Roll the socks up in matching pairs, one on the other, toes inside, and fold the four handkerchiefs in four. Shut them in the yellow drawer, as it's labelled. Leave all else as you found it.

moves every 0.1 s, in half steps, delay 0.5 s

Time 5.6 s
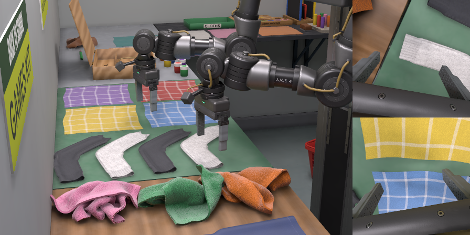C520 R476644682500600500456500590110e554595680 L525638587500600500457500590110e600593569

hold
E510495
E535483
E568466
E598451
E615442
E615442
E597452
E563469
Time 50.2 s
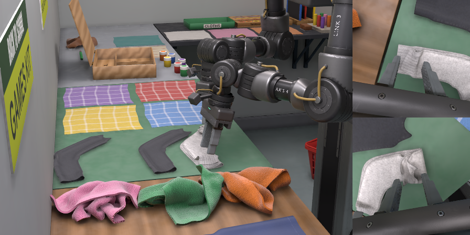C520 R527643637494599491554511583038e586595696 L522644588476597493470499595040e590593539

hold
hold
R502502502495500503497
R503504505489500506500
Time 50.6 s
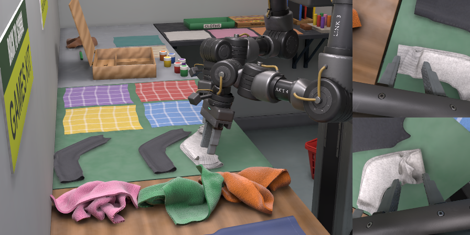C520 R527643638492599488554514583041e589595696 L522644588476597493470499595040e590593539

R505506507480500513500
R506508511477500517500
R508508513484500512500e592470420
Re532488474
hold
Re486508526
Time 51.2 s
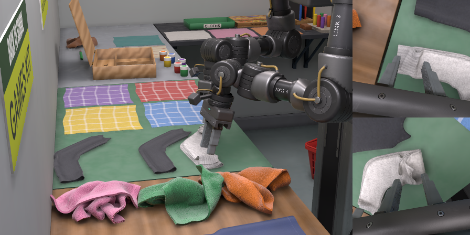C520 R528643638490598485554518582038e593594695 L522644588476597493470499595040e590593539

Re479510531
R502500500500500500497e472512538
R504504503493500505500e487506534
R506512515482500512500e523492507
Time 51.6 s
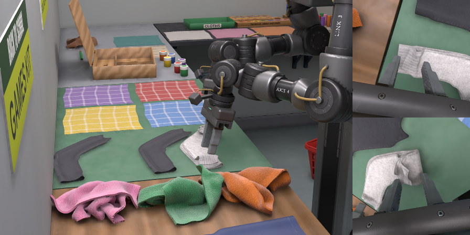C520 R529644640483595474551531580038e611589682 L523644588476597493470499595040e590593539

R508516511476500513500e545484482
R511516510480500511500
R506516503489500506500
R500516502
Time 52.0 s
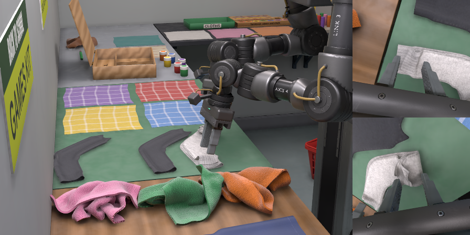C520 R528644640482595474552532580038e608590685 L522644588476597493470499595040e590593539

R496518499500500500497
R496518497
R499516496
R499512496500500500496
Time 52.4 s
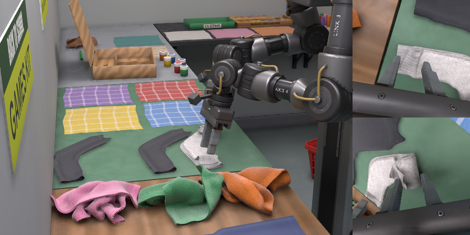C520 R530647642475589462548545575035e613588687 L522644588476597493470499595040e590593539

R497508495
R497506495500500502496
R497504495
R499502496500500500495
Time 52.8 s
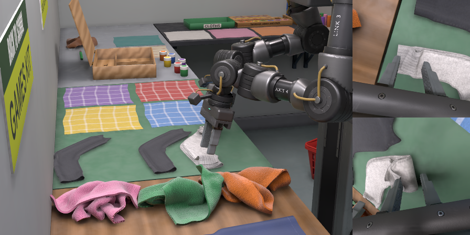C520 R529651642475588461548547574032e613588687 L522644588476597493470499595040e590593539

R497504495
hold
R496502497
R496502497500500500495
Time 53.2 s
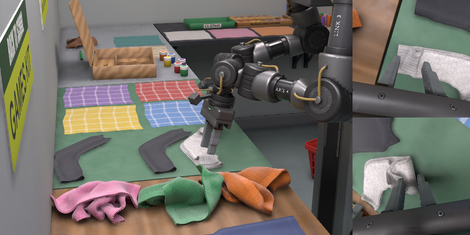C520 R529652641474588461548547574024e613588687 L522644588476597493470499595040e590593539

hold
R500502500
hold
hold
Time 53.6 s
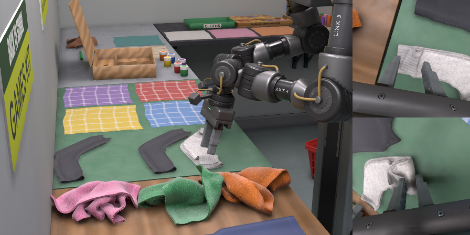C520 R529653641474588461548547574019e613589687 L523644588476597493470499595040e590593539

hold
R500502500500500500496
hold
R500502500
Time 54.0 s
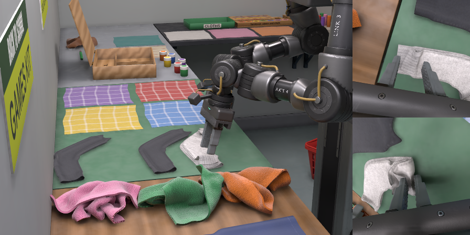C520 R528653641474588461548547574014e612589687 L522644588476597493470499595040e590593539

hold
R500500500500500500497
R500502500
hold
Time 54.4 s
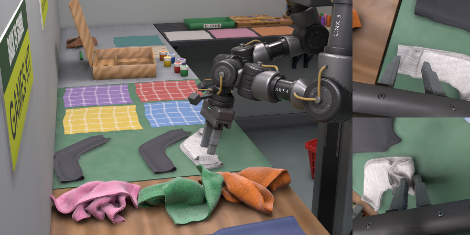C520 R528653641474588461548547574010e612589687 L522644588476597493470499595040e590593539

hold
hold
hold
hold
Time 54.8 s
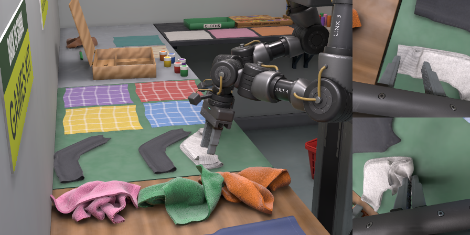C520 R529653641474588461548547574004e612589687 L522644588476597493470499595040e590593539

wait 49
R500498500502500498500
R498496498507500495500
R497492495511500494500
R497490495516500490500
R495488493518500488500
R495486493520500487500
R495486493520500487500
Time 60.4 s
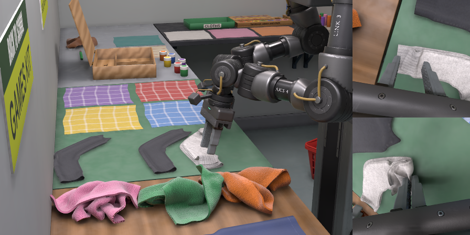C520 R529653641475589462548546575004e612589687 L522644588476597493470499595040e590593539

R495486493520500485500
R494488489522500485500
R492488487525500483500
R490486484527500484500
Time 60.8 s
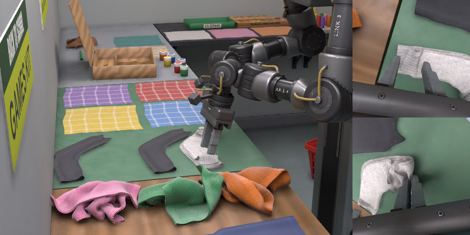C520 R528651639482595473551532580004e606591688 L522644588476597493470499595040e590593539

R488486482527500482500
R490488484522500485500
R494492489516500488500
hold
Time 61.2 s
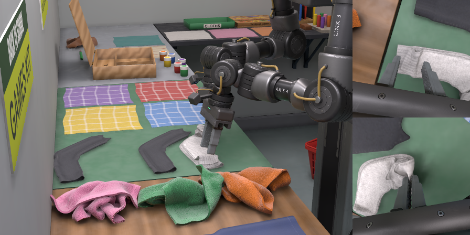C520 R527648638491599487554516583004e594594693 L522644588476597493470499595040e590593539

R500498498
hold
hold
hold
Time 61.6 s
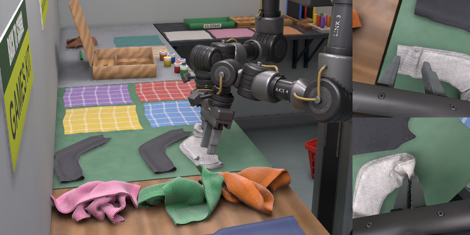C520 R524646634503600505554495584004e577596688 L522644588476597493470499595040e590593539

hold
hold
hold
hold
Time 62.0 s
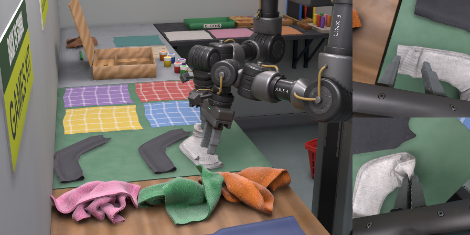C520 R524646634503600506554493584004e576596687 L522644588476597493470499595040e590593539

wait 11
R500496500502500500500
R498494498
R497490495502500498500
R497488493505500497500
R495486493505500497500
R495486493505500497500
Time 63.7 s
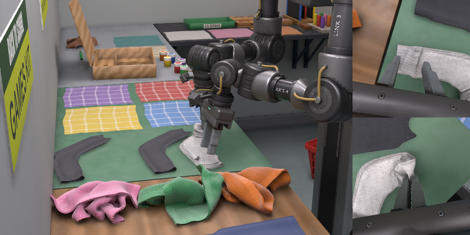C520 R524646634503600506554493584004e576596687 L522644588476597493470499595040e590593539

R493488491505500497500
R495492491507500497500
R495496491505500497500
R494500489505500497500
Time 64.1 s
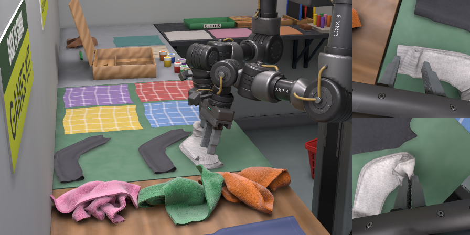C520 R524643633505600509554490583004e574596685 L522644588476597493470499595040e590593539

R492500489505500497500
R494502489505500497500
R492502489505500497500
R492504489
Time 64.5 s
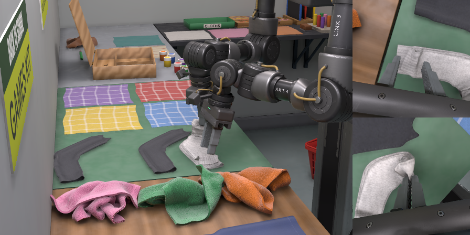C520 R523641632507599512554486583004e571596683 L522644588476597493470499595040e590593539

R494504489504500499500
R495504489505500497500
R495506491505500497500
R495510493505500497500
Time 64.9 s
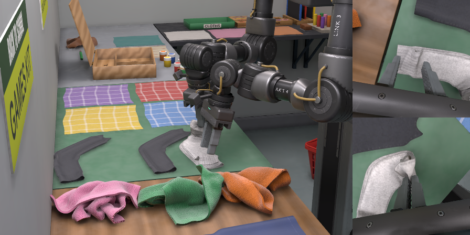C520 R521642629509598515554483583004e568595679 L522644588476597493470499595040e590593539

R497514495505500497500
R497518495507502497500
R496520497508504497500
R496520497510504497500
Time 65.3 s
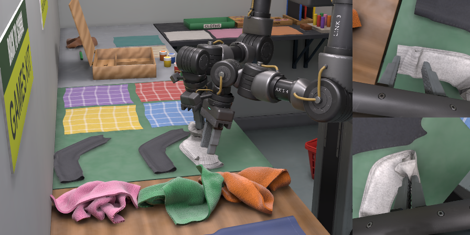C520 R520643627511598518553479582004e565595676 L522644588476597493470499595040e590593539

R498518498512504498500
R498516500
R500514502514506498500
hold
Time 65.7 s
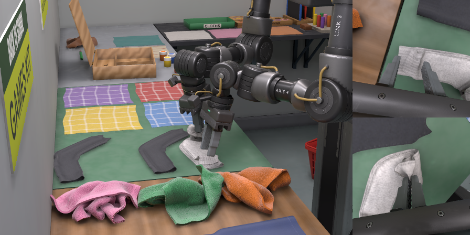C520 R519645626513598518551478583004e564595674 L522646587477597493469500595040e591593539

hold
hold
hold
hold
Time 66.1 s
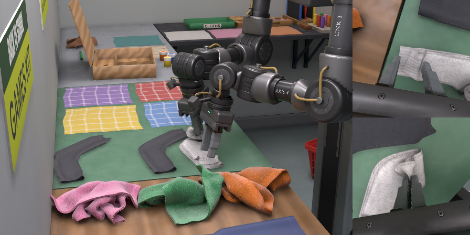C520 R518646625513598517550479584004e564594673 L522646587478597492469501595040e591593539

hold
hold
hold
hold
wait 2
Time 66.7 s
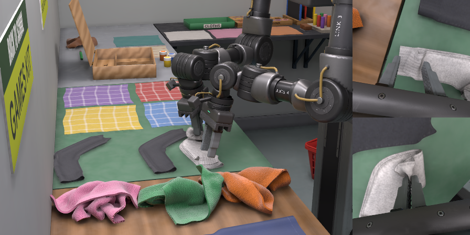C520 R518646625514598517550478584004e564594673 L523646587478597493469500595040e591593539

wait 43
L501486506
L502486500
L503486492
L504486484
L505488477
L506488471
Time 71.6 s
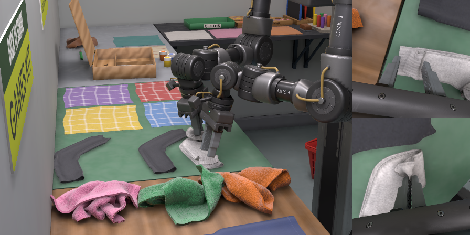C520 R518647625515598517550478584004e564594673 L523646587477597493469500595040e592594539

L507490467
L509496463
L506494460
R500500500504502501500 L504490456
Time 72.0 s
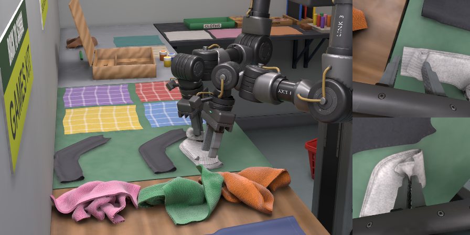C520 R518647625515597518551477583004e563594672 L523645584477597492470500595040e593593537

L503482450498500502500
L502476442497500504497
L501470437
L499468437499500504500
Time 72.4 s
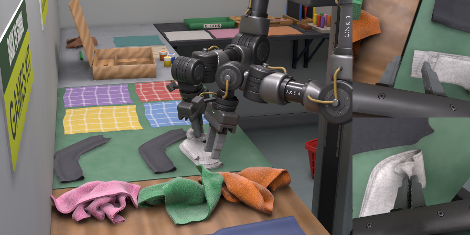C520 R519648625515596523552473581004e561594672 L525644577476597493470499595040e600593535

L499468439497500506500
R500500502498498500500 L496468441497498506500e520496491
L496470445497498506500
R500500500 L497474453
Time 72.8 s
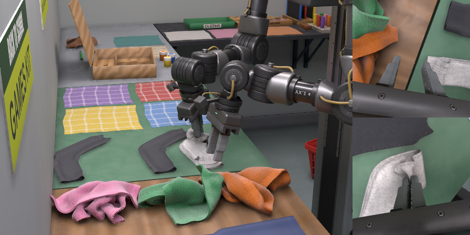C520 R519648625515596524553472580004e560594672 L525640568475597493470500596040e605592533

L499480467498500502500
L499488480
L498494488
L499498496500500502500
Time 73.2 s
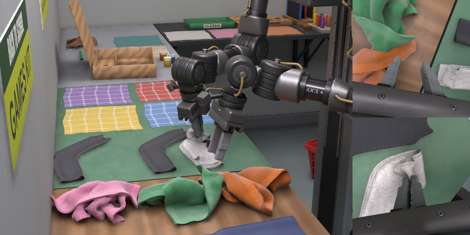C520 R519648625515596524553472580004e560594672 L525634555472596492470499595037e611592534

hold
hold
hold
hold
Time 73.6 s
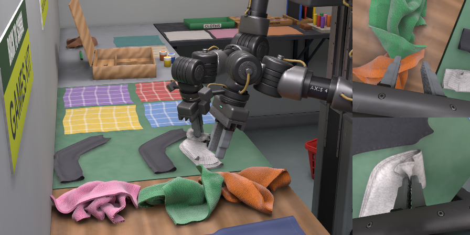C520 R519648625515596523552473581004e561594672 L525629547471595491470500595037e613592535

hold
hold
hold
hold
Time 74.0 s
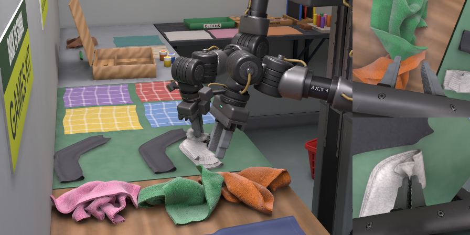C520 R519648625515596523552473581004e561594672 L525629547470595491470500595037e614592535

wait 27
R498502498
R497502495
R495502493500500500505
R495502491
R495502491500500500508
R495500493
R495498493500500500508
R495498493
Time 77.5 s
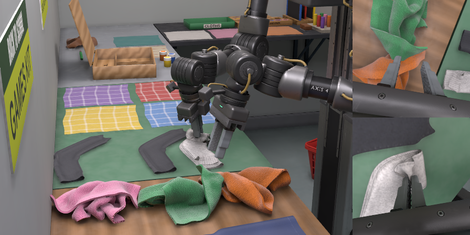C520 R518648625515596523552473581004e560594672 L525629547470595491470500595037e614592535

R497500493
hold
hold
R500492500496500501500
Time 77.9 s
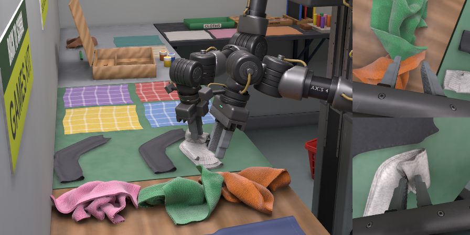C520 R517648623515596523552472581024e559593670 L525629547470595491470500595037e614592535

R498486500493500505504
R498478498489500508500
R498472498486500510503
R498472498484500510500
